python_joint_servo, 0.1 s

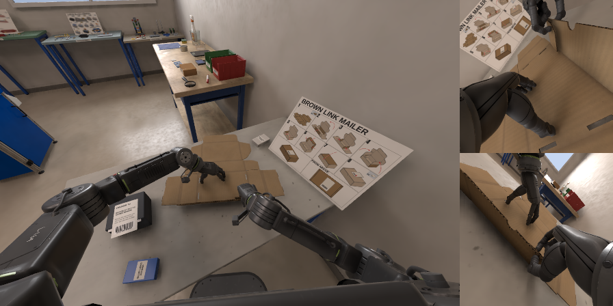R joints 12 33 -51 131 -3 -79 49, 399 -73 48, 14 3 -99, 97 21 14, 3, tips 14 29 89, 15 51 91, 5 38 53, -9 35 47, -18 35 43. L joints 56 31 -77 80 90 -51 -48, 514 45 13, 1 -2 -100, -10 99 -2, 81, tips 13 7 103, 18 -89 104, 3 -90 105, -11 -90 102, -24 -88 86. Torso joints 740. Base. Camera 130 -6 610, 68 -5 -74, -7 -100 0
right.servo_j([0.211, 0.575, -0.898, 2.281, -0.058, -1.380, 0.860])
right.gripper.move(0.003)
right.move_thumb(0.014, 0.029, 0.089)
right.move_index(0.015, 0.051, 0.091)
right.move_middle(0.005, 0.038, 0.053)
right.move_ring(-0.009, 0.035, 0.047)
right.move_little(-0.018, 0.035, 0.043)
left.servo_j([0.985, 0.533, -1.346, 1.390, 1.575, -0.886, -0.842])
left.gripper.move(0.081)
left.move_thumb(0.013, 0.007, 0.103)
left.move_index(0.018, -0.089, 0.104)
left.move_middle(0.003, -0.090, 0.105)
left.move_ring(-0.011, -0.090, 0.102)
left.move_little(-0.024, -0.088, 0.086)
torso.move(0.740)
base.move(0.000, 0.000, 0.000)

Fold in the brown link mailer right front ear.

right.servo_j([0.218, 0.578, -0.894, 2.277, -0.045, -1.376, 0.855])
right.gripper.move(0.001)
right.move_thumb(0.015, 0.031, 0.088)
right.move_index(0.015, 0.051, 0.090)
left.servo_j([0.983, 0.523, -1.357, 1.372, 1.567, -0.893, -0.840])
left.gripper.move(0.069)
left.move_thumb(0.014, 0.006, 0.104)
left.move_middle(0.004, -0.083, 0.107)
left.move_little(-0.023, -0.088, 0.086)
